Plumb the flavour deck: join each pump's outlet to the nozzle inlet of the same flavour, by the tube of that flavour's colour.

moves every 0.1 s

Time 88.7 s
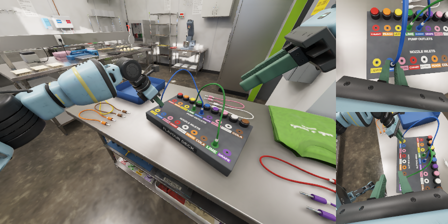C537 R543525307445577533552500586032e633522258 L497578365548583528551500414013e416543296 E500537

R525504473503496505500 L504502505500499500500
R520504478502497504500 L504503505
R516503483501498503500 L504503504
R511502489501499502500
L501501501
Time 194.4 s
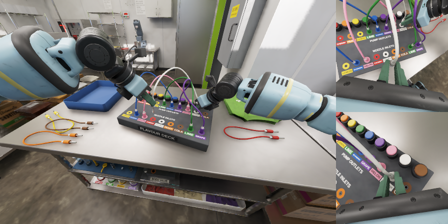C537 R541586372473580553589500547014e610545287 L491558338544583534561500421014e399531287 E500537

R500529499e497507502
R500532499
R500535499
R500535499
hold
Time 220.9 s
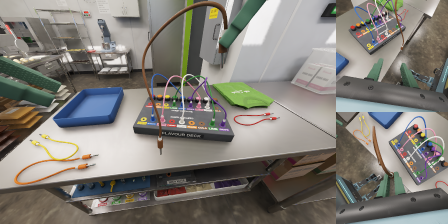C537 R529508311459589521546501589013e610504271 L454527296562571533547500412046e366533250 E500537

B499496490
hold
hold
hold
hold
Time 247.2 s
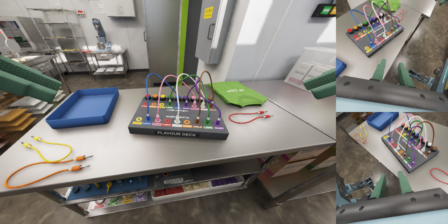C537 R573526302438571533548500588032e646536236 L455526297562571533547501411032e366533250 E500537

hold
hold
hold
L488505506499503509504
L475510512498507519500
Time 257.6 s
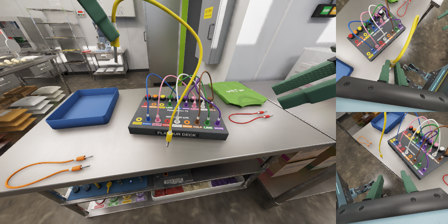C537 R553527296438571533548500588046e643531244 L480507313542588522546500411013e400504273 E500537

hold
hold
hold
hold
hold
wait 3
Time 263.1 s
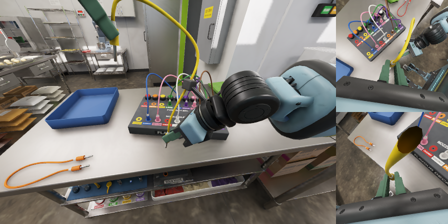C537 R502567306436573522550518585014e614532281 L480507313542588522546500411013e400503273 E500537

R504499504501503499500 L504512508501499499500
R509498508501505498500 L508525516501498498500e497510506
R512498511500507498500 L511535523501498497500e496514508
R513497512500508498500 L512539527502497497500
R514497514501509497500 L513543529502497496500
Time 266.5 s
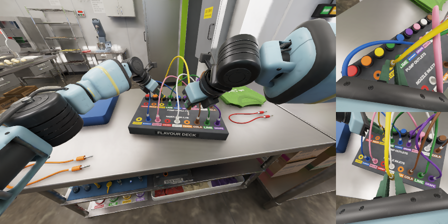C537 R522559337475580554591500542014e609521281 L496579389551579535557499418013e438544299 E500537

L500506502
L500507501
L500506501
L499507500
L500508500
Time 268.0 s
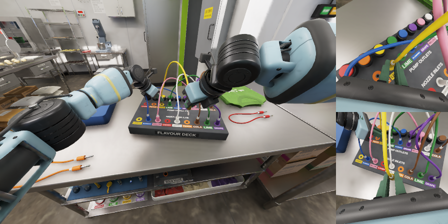C537 R522559338475580554591500542014e609521282 L496587390552578535557500418013e437548300 E500537

L500522500
L500524500
L499528500
L499532500
L499534500
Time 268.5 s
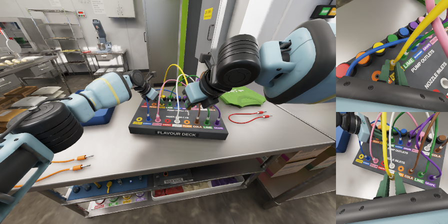C537 R522559338475580555591500542014e609521282 L496589390553576537557501418014e435550300 E500537

L500531500
L500524500
hold
hold
L500516500
L500509500
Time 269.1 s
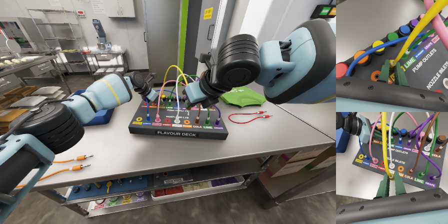C537 R522559338475580554591500542014e609521282 L496591390553577537557500418014e436551300 E500537

L500504500
L500500500
L500499500
hold
hold
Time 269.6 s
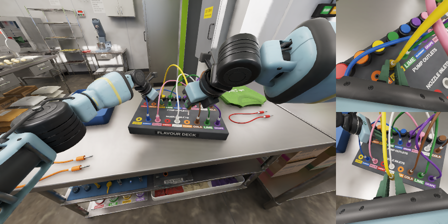C537 R522559337475580554591500542014e609520281 L496591389550579535557500418014e437550299 E500537

hold
L500499500500500500518
hold
hold
hold
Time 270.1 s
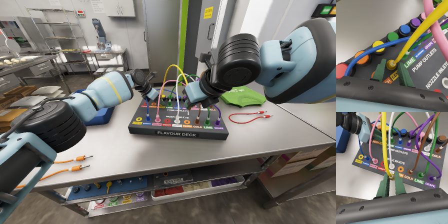C537 R522559337475580554591500542014e609520281 L496591389550579535557500418032e437549299 E500537

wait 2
L499499499
L495491496
L490482494
L486474491
L486469488e474482496
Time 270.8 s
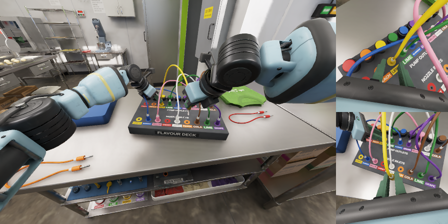C537 R522559337475580554591500542014e609520281 L493584387550579535557500418032e430546299 E500537

Re499496499 L488464485e473479494
L492463480500500499500e474481494
L498465472e471481490
L502472465
L505475462501501499500
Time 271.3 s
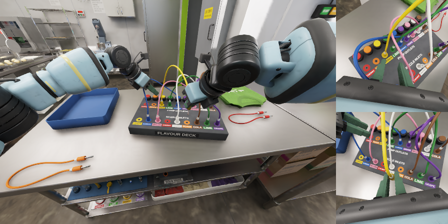C537 R522560338475580555591500542014e609520281 L490566374551578535557500418032e415537295 E500537

L506483460
L507481459e479485488
L507481458500501500500
L504481458
L499479459500502499500
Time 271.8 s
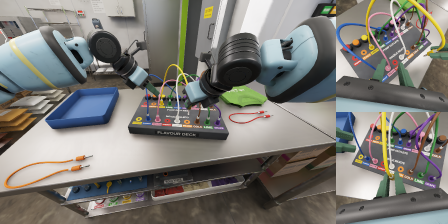C537 R522559337475580554591500542014e609519281 L492554351552578536556501417032e403529288 E500537

L489481462
R498501500 L479482466500502498500e472492479
R488503501 L471483470500502498500e468497476
R476505503500498500500 L467485473500502498500e467502474
R465508505500497500500 L464486475501502498500
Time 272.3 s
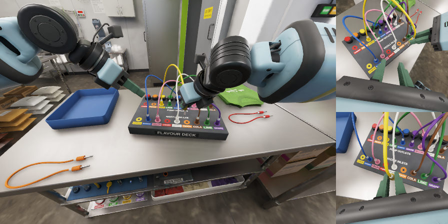C537 R517560338475580554590500543014e605519283 L480545333555576535554500416032e387527276 E500537

R459510505501496500500 L464486476501503499500
R454509505501496500500 L464484476501503499500
R451510506500496500500e457501515 L464485476500502499500
R450511506500496500500 L464485476500502498500
R451511506501495500500 L465485476501502498500
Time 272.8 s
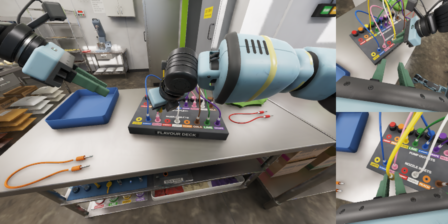C537 R492566341471581552587500549014e583521292 L461537320559573534550500413032e372530260 E500537

R451511507501495500500 L465486476501502499500
R452511508500496500500e456509506 L467487477500502499500e483505470
R459512512500496501500e461510504 L470488480500502498500
R468512518501497501500 L473489482
R481513522501498500500 L477491484500501499500
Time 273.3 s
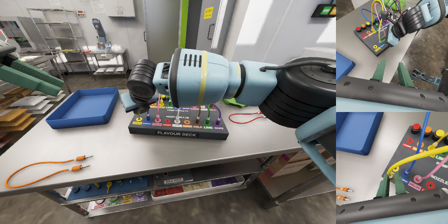C537 R469573347467580550583500555014e561527296 L443530308562571533547500412032e364534245 E500537

R491511524 L481491487
R497510522 L485493490501501500500
R500507517 L488495492501501500500
R501503509 L493497495
L498499498
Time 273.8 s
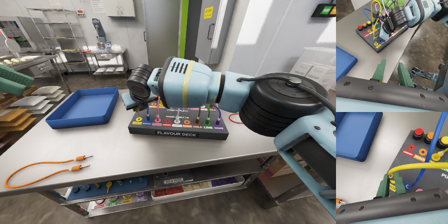C537 R466577357467580550583500556014e555533296 L435526303563570533546500411032e361536239 E500537

R500500500
hold
R500501500
R500505499
R500508498
R500508499
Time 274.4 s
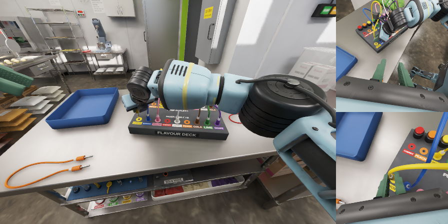C537 R466578357467580550583500556014e555534296 L435526303563570533546500411032e361536239 E500537

R500507500
R500507500
R500507499
R500508499e501501500
R500508500e500501500
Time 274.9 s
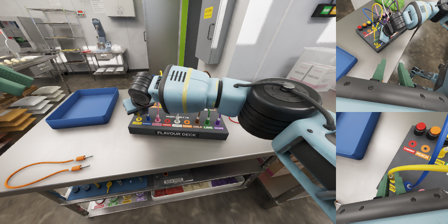C537 R466583357467580550583499556014e555535297 L435526303563570533546500411032e361536239 E500537

R500505500499499500500e500500500
hold
hold
hold
R500507499
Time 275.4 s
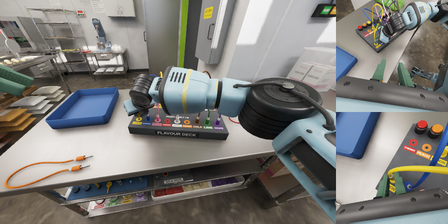C537 R466584357466580550582500557014e555535297 L435526303563570533546500411032e361536239 E500537

R500513499
R500519500
R500524500
R500525499
R499530499
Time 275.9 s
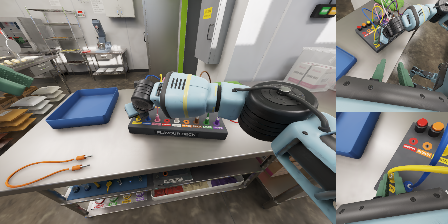C537 R466586357465578552583500556014e556538298 L435526303563570533546500411032e361536240 E500537

R499533500
R499531500
R499526499
hold
hold
R499518499
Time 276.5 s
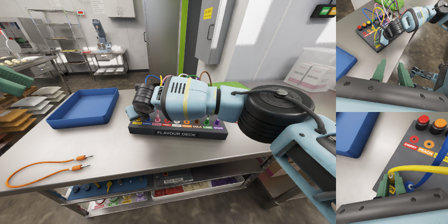C537 R466589357465578552583500556014e556539298 L435526303563570533546500411032e361536240 E500537

R499511500
R499505499
R499500499
R499499499
hold
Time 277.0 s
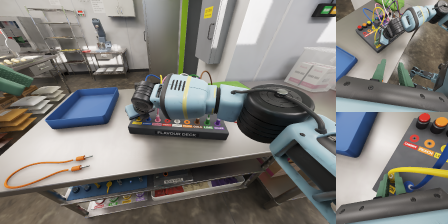C537 R467589356466580550583500556014e556539297 L435526303563570533546500411032e361536239 E500537

hold
hold
R499499499499500499518
hold
hold
R500500500500500500500
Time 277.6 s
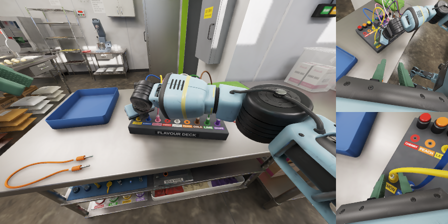C537 R466589356466580549583500556032e555539297 L435526303563570533546500411032e361536240 E500537

hold
hold
R501498500
R505488494e508487499
R509475487
R513464482
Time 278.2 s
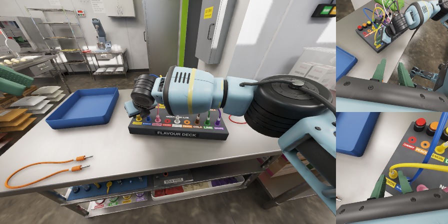C537 R469581353466580549583500556032e559534297 L435526303563570533546500411032e361536239 E500537

R516458479
R518455476
R520456475e525470491
R525460474500498500500
R532465474501495501500
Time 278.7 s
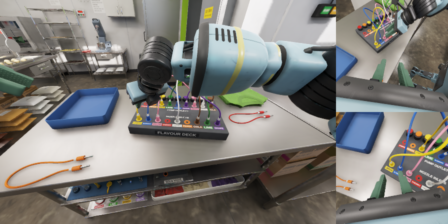C537 R481558339465580549581500558032e573520293 L435526303563570533546500411032e361536239 E500537

R539473474501494502500
R543478474501493502500
R545481474501492501500e553497482
R545482474501491501500e553499478
R545482473501491502500e551504476
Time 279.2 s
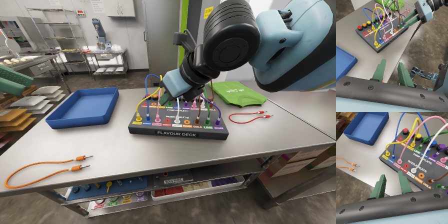C537 R504547325456577546572500569032e601517284 L435526303563570533546500411032e361536239 E500537

R546483473500492502500e550507473
R545482474501492501500
R545482474501492501500
R545482474501492502500
R546482474501491502500
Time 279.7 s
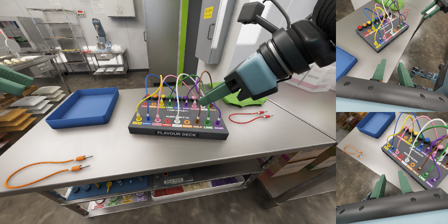C537 R526538312447574542562500578032e626522268 L435526303563570533546500411032e361536239 E500537

R545483475501491501500e534514463
R543483476501492501500e529511462
R538484478501493501500
R533487481500494501500
R526490485500495501500
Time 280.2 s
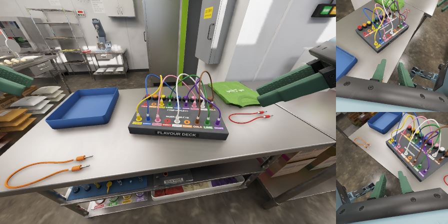C537 R549528298440572535550500586032e640529249 L435526303563570533546500411032e361536239 E500537

R520492489500496501500
R511496494
hold
hold
hold
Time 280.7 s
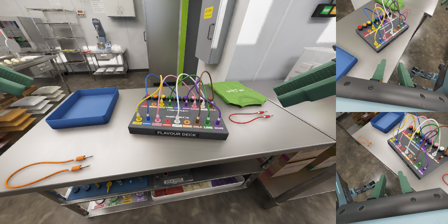C537 R553527296439571534548500588032e643531244 L435526303563570533546500411032e361536239 E500537

L497503501497492503504
L494506501494484507500
L492507500491477510500
L490508500489473512500e507484511
L489509500487471512500e509482514
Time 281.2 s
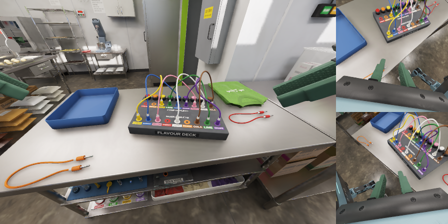C537 R553527296439571534548500588032e642531245 L432529303541582540572498430036e363532242 E500537

L489510499485470511500e511480516
L490510498484469509500
L490509497483469507500
L491509496482469505500
L492508495482470503500
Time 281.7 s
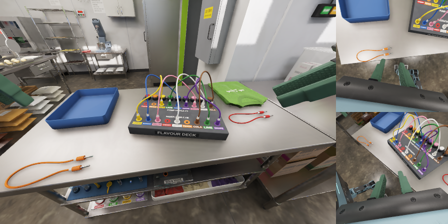C537 R553527296439571534548500588032e642531245 L426535302505598522599498487036e369523251 E500537

L493509495482470501500
R500499500 L494510495482470499500e506494507
L495513495482470496500e502498502
L496517495483469494500e499503500
L496525495483469492500
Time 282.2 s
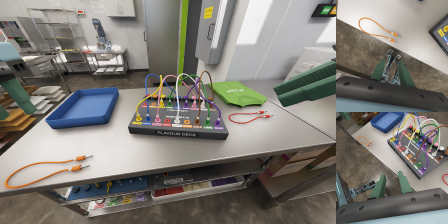C537 R553527296439571534548500588032e642531245 L423542299507599490590498544036e372521255 E500537

L497530496485470491500
L497534497486470489500
L498535498487470487500
L498534499489470486500
L499534500490470485500
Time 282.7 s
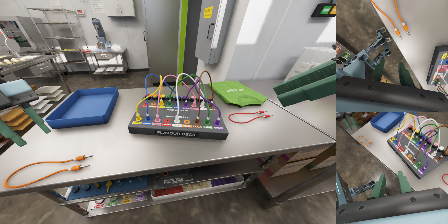C537 R553527296439571534548500588032e642531245 L422559298536591478556498583036e365534247 E500537

L499534501492470483500
L498534502494470483500
L498536502496471483500
L499537503498472483500
L500537504500475485500
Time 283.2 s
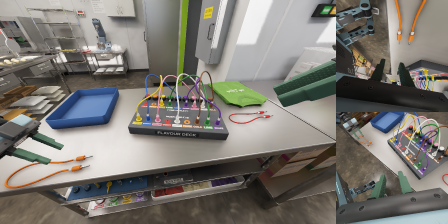C537 R553527296439571534548500588032e643531245 L421578299570572498503499600036e358547228 E500537

L500534504501479488500
L500528503501485491500
L501521503501490494500
L501512502500494497500
L500504500500498499500
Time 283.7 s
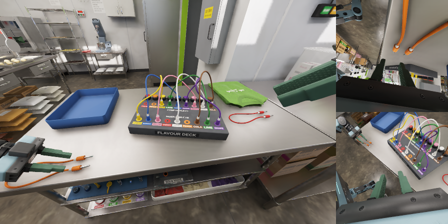C537 R553527296439571534548500588032e642531245 L422592301578560518477500597036e357550217 E500537

hold
hold
L501511502
L502521503
L502523502500500499500
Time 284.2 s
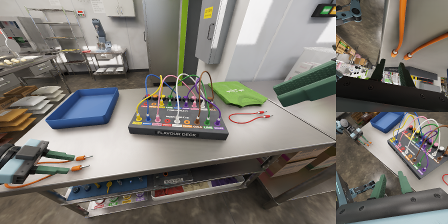C537 R553527296439571534548500588032e642531245 L422598301578560518477500597036e357551218 E500537

L501519502
L501516501
L500513500
L500507500
L500502500
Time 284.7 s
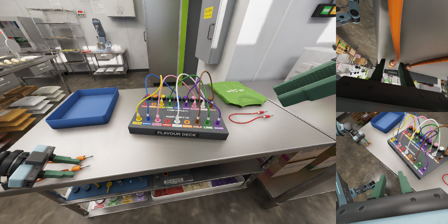C537 R553527296439571534548500588032e642531245 L422604302578560518477500597036e357551220 E500537

hold
hold
L500501500500500500464
hold
hold
hold
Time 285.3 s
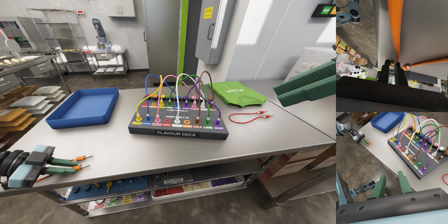C537 R553527296439571534548500588032e642531245 L422604302578559518477500597014e357551220 E500537

hold
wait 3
R500500500500500500514 L501488500500501501500
L501474500500502501500
L502461500500506503500
L502456498500510505500
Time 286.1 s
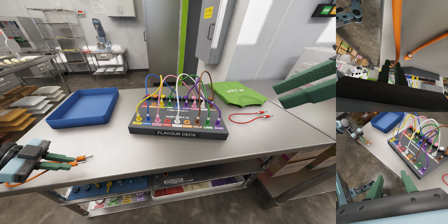C537 R553527296439571534548500588046e642531245 L423594302578561515481499598014e357550220 E500537

L504459498500517508500
L505465497499523511500
L506469497500525512500
L505470498501525512500
Re500500500 L504471498503526512500e511482538
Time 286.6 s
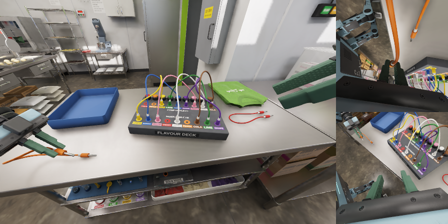C537 R553527296439571534548500588046e642531245 L425575300565575487521499598014e360545237 E500537

L504471498504526512500e513480536
L504471499505525512500e514479532
L504472500505525511500
R500500500 L504471500507525510500
L504471501508525509500
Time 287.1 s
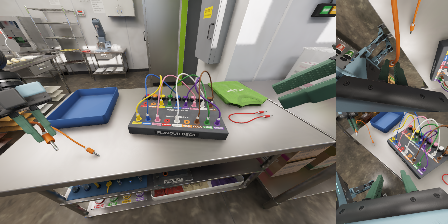C537 R553527296439571534548500588046e642531245 L427559300536588471564499576014e367534254 E500537

L505471502509525509500
L505471503509525508500
L506471503510525507500e516475512
L506471503511526506500e515466503
L507471503511525505500e514465498
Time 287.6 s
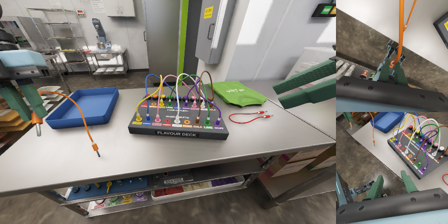C537 R553527296439571534548500588046e642531245 L430543301510597477593499537014e376521261 E500537

L507470504512525503500e513469496
L507470505512525502500e511475496
L508470505512525501500e510480497
L509471505512525500500e508485498
L510471505512525499500e507489498
